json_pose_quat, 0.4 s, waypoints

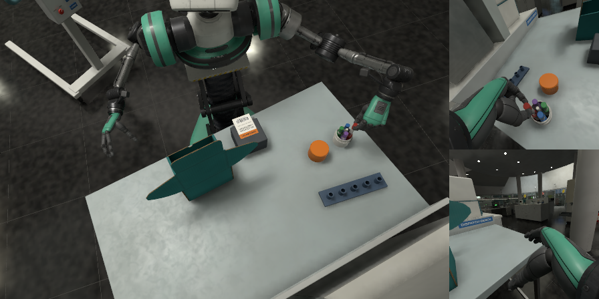R 326 -457 101, 75 26 -61, 57 -73 39, 96, tips 15 -12 123, 21 106 124, 4 106 125, -13 107 122, -28 104 102. L 512 422 138, -15 -20 -97, -85 53 2, 4, tips 15 -32 124, 16 -58 125, 6 -45 63, -10 -43 56, -22 -41 51. Base. Camera 952 -94 1099, -45 2 -89, 23 97 -9
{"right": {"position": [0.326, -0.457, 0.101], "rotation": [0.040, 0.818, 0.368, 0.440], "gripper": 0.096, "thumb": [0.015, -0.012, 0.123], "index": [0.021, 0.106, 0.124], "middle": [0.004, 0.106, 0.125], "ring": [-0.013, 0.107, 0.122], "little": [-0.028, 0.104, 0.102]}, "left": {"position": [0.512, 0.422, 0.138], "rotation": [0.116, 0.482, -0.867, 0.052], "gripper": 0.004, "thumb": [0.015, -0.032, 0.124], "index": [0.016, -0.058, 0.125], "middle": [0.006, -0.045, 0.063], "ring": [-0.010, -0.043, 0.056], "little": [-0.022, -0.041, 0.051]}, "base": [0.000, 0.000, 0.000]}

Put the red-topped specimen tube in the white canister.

{"left": {"position": [0.512, 0.422, 0.100], "rotation": [0.117, 0.482, -0.867, 0.052], "gripper": 0.000, "thumb": [0.016, -0.045, 0.120], "index": [0.017, -0.047, 0.121], "middle": [0.006, -0.045, 0.062], "ring": [-0.011, -0.043, 0.055], "little": [-0.021, -0.041, 0.051]}}
